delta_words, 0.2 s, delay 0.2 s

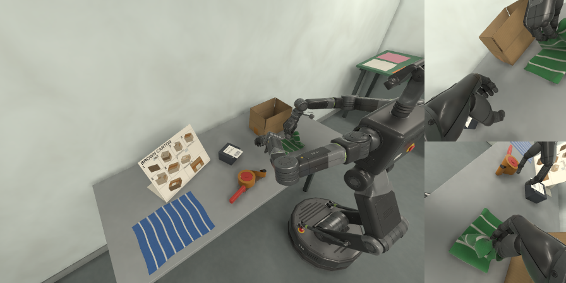R 483 971 1099, 24 96 14, -83 28 -49, 0, tips 12 47 121, 20 55 126, 2 55 125, -13 48 122, -28 50 110. L 259 943 949, -2 100 9, 18 9 -98, 44, tips 15 -18 124, 21 -77 125, 4 -76 125, -13 -77 121, -28 -79 109. Base. Camera 1876, -5 67 74, 100 8 0

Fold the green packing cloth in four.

R left 19 down 17 near 12 tipaway 1 tipright 2t508525486i499481492m502490495r500500500l500500500 L right 0t500500500i500500500m500500500r500500500l500500500 B500500500
